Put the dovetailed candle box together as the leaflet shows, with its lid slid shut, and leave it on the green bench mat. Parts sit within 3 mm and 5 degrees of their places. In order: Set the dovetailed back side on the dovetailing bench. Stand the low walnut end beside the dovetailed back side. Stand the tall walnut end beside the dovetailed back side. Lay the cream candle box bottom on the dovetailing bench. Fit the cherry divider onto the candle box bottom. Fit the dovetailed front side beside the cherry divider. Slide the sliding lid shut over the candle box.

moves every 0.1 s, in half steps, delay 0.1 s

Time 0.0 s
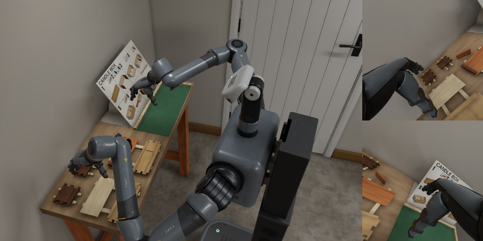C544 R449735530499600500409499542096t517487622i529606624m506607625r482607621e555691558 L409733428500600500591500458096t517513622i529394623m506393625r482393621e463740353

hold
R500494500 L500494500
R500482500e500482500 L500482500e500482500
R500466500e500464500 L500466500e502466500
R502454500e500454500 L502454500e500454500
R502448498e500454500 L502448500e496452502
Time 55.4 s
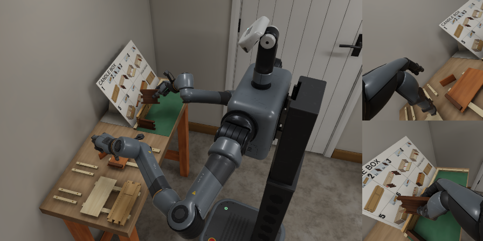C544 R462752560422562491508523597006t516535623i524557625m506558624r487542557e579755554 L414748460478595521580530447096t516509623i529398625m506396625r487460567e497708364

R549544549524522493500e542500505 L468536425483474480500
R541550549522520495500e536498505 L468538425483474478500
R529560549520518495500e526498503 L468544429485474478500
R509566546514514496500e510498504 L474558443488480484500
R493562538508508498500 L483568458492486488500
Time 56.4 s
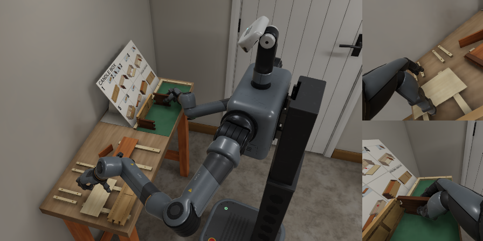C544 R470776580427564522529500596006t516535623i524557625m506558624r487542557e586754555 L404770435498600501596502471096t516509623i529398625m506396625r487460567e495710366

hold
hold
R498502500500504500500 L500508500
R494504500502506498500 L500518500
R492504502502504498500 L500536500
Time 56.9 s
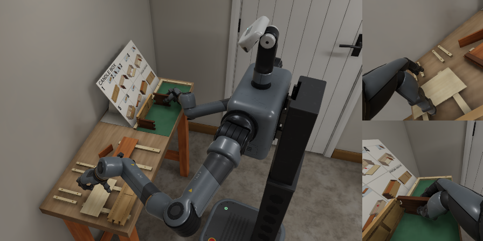C544 R470776580427565524531500595006t516535623i524557625m506557624r486543556e584755555 L404772435498600501596502471096t516509623i529398625m506396625r487460567e495711366

R492504502 L500548500
R496504502500502500500 L502548500
R498500500 L500540500
L500532500
L500522500
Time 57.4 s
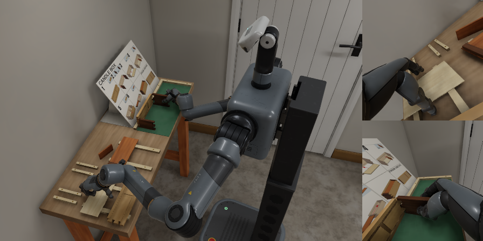C544 R468777581428565525533499595006t516535623i524557625m506557624r486543556e583755554 L404782435498600501596502471096t516509623i529398625m506396625r487460567e495717368

L500510500
hold
hold
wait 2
Lt500493501i500504500m500505500
R496502502 Li500504500
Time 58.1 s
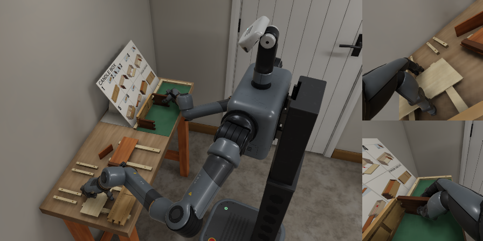C544 R468777581428565525533499595006t516535623i524557625m506557624r486543556e583755554 L404785435498600501596502471095t516509623i529399625m506397625r487460567e496719369

R492502504 Lt500494500i500502499m500505500
R490502504 Lt500497500i500498498m500505500
R488502504 Lt500502500i501492498m500505500
R488502502500498500500 Lt500502500m500505500
R504500500 Lm500505500
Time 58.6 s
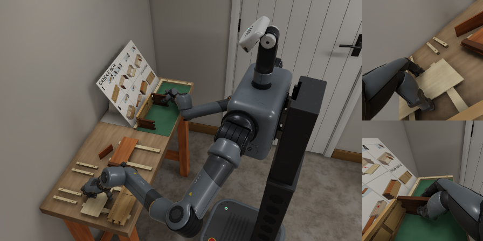C544 R466777581428565525532499595006t516535623i524557625m506557624r486543556e580755554 L404785435498600501596502471084t516504624i528401626m506405625r487460567e496719369

Lm500505500
Lm500505500
Lt500497501i500501501m500501500
Lt500494501i500502501r500500498
Lr500500497
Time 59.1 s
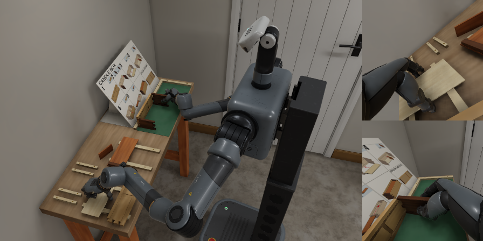C544 R467777581428565525532499595006t517535623i524557625m506557624r486543556e582755554 L404785435498600501596502471084t517505624i529399625m506409625r487460566e496719369

R500502498 Lt500488501i500505501m500505499r500500497
R504502498 Lt500482501i499509502m500511499r500500497
R506500496 Lt500480501i499509502m500513499r500500497
R508500496500500498500 Lm500515499r500500497
Lr500500497
